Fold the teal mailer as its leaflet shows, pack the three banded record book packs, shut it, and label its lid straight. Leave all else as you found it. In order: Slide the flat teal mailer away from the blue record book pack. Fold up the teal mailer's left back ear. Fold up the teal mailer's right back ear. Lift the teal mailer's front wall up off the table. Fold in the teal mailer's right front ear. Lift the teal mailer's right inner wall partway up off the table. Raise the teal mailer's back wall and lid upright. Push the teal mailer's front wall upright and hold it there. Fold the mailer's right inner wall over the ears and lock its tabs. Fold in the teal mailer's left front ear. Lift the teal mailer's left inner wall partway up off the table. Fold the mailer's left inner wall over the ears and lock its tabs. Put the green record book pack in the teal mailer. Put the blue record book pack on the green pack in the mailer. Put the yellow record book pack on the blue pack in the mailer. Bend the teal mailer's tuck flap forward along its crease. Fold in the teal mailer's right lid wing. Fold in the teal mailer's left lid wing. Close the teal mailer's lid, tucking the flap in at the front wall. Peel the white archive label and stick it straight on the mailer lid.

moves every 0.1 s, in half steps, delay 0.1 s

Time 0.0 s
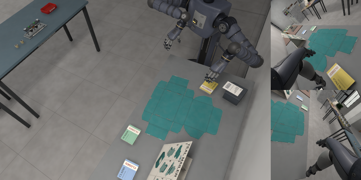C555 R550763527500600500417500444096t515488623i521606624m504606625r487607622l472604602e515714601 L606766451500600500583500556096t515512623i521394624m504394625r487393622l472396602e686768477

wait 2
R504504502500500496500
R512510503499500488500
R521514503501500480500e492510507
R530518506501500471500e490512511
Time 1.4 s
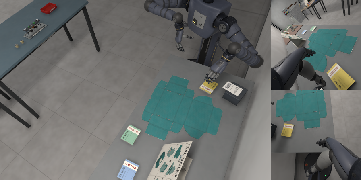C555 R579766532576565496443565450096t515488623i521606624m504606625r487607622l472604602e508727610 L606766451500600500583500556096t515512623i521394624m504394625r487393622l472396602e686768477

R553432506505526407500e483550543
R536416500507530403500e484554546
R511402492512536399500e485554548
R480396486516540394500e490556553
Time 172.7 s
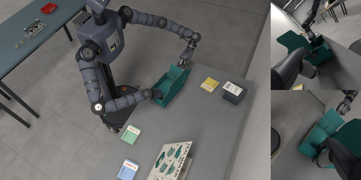C555 R509804435501600498564500577003t514532624i520550624m505549623r490544555l478541551e421749389 L561784494484597480559525576033t517468623i523418629m506422624r490460563l479461557e532745575

L458500449t498529504i501493498m500487503r500500502l500500502
L460510449i501492499m500484502
L462518450500500500500t499506500i500501500m500494501r500500502l500500502e497510483
L466532455504500497500
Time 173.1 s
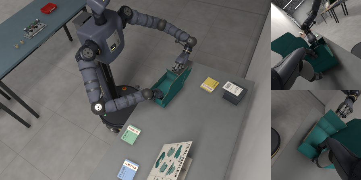C555 R509804435501600498564500577003t514532624i520550624m505549623r490544555l478541551e421749389 L551784483484597480559526576062t515490625i523415625m506412626r490460564l479461558e531748573

L471544459507500495500t500495500i500504500m500502500l500500501
L475554465514500489500i500504500m500505500
L482556473521500484500t500496500i500504500m500505500
L493546483521504484500m500505500
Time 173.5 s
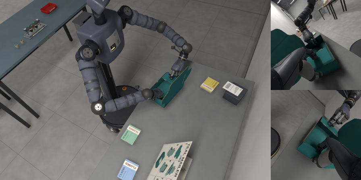C555 R509804435501600498564500577003t514532624i520550624m505549623r490544555l478541551e421749389 L545793476490599487560516578052t515486625i523421625m506418625r490460566l479461560e530751568

L504532493515506487500t500496500i500502500m500502500
L509524500507504495500t501483497i500509498m500508498r500500498l500500498
L512522503500502500500t501490498i500505499m500504499r500500497
L513522506498502504500t500496500i500504500m500503500r500500497l501500497
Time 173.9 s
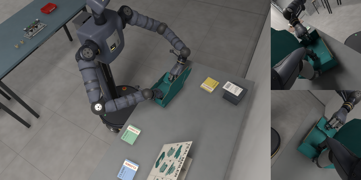C555 R509804435501600498564500577003t514532624i520550624m505549623r490544555l478541551e421749390 L545799476497600496564505577037t515476623i523426625m506423624r490460565l478461559e531751564

L512522508498500504500i500504500m500503500r500499498
L511516505t500500501i500504500l500499499
Lt500505501i500499501m500501501r500500502l500500502
Ll500500502
